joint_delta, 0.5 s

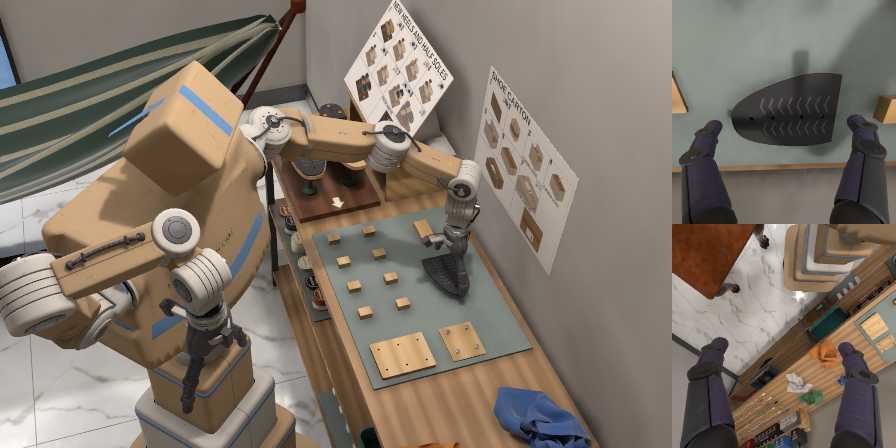R joints 161 30 -117 115 -78 58 77, 279 -238 500, 0 0 -100, 0 100 0, 126, tips 0 -74 146, 0 74 147. L joints 62 49 -79 38 -69 -3 35, 391 547 53, 0 1 -100, -74 67 0, 126, tips 0 81 142, 0 -81 142. Torso joints 593. Base. Camera 818 -795 1619, -35 61 -72, 86 51 1

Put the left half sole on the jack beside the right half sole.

R500500500500500500500500t500500500i500500500 L484473488449532521473500t500501500 B500500500
